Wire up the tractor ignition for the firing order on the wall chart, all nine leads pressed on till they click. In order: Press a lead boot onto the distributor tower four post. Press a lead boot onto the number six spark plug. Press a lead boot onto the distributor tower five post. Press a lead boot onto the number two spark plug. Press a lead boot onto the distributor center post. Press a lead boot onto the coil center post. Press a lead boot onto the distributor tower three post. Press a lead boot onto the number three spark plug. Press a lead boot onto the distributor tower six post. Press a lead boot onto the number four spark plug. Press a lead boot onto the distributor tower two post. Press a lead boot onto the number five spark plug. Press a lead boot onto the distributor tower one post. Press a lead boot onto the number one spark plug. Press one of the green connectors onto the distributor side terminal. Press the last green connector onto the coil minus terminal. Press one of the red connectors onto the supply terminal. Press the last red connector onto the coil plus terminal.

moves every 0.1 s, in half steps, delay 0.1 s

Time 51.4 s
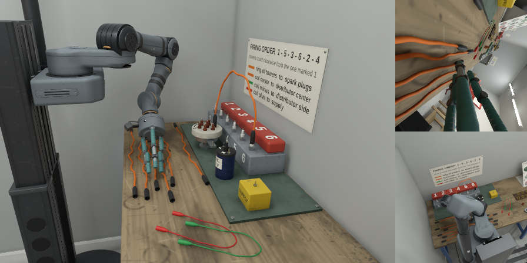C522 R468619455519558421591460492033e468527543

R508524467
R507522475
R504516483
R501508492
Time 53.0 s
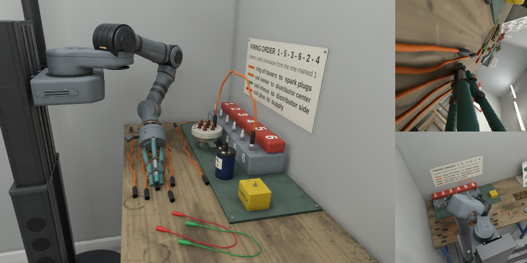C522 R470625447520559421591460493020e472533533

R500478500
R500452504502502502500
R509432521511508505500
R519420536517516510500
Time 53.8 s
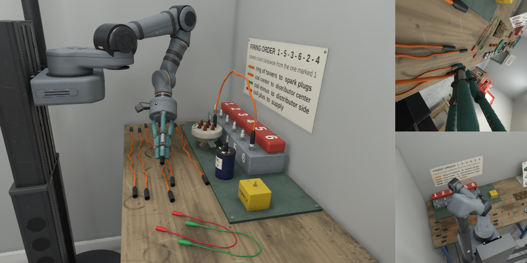C522 R474605455506571430592469477020e486493520

R538432564528520513500e480382422
R538442564532516512500
R537456558535512510500
R535468552537510506500
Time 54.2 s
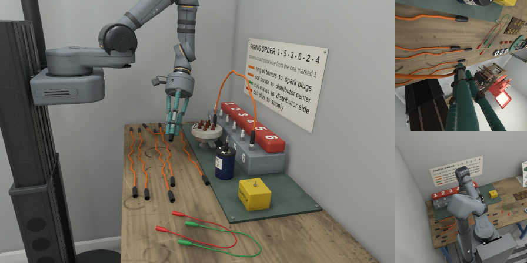C522 R482588470488585449589487457020e483466503

R534476544539508503500
R531482540538506501500
R531488537540504499500
R529490537540504497500
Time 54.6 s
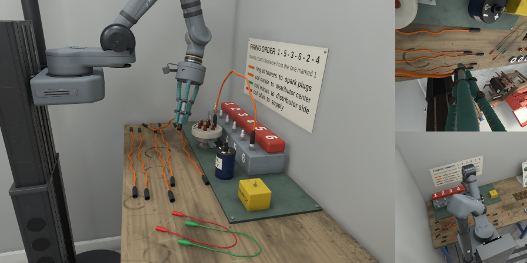C522 R489582479483595474587502450020e477458492

R528492535540504497500
R530494535542502497500
R533496536542502497500
R533496538542502495500
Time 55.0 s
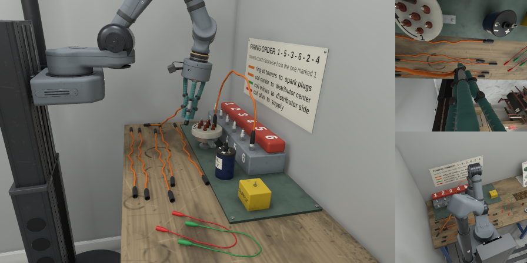C522 R495580487484599502586515451020e476457481

R533496542542500495500
R538496546541500493500
R545498553539500493500
R553500558539498491500
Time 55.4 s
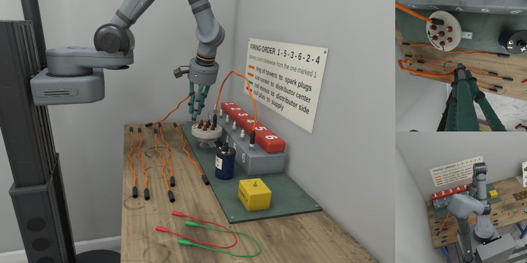C522 R501579495487595529586525456020e480459473

R565506567537496489500
R569512570533496488500
R562522561523496491500
R548528544515498492500
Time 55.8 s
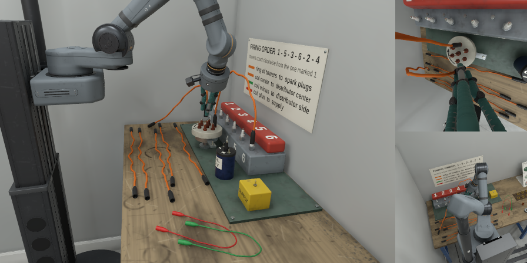C522 R513580508491585552589530466020e489467470

R527530525
R509528509503500496500
R502518502
R500506500500500500500
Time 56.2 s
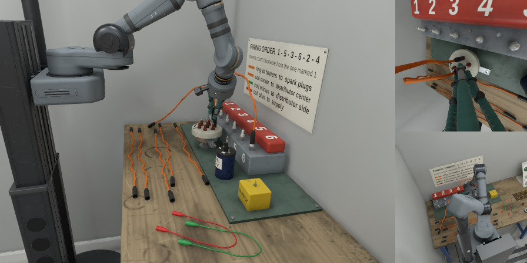C522 R520586514493582557591529469020e495475471

hold
hold
hold
hold
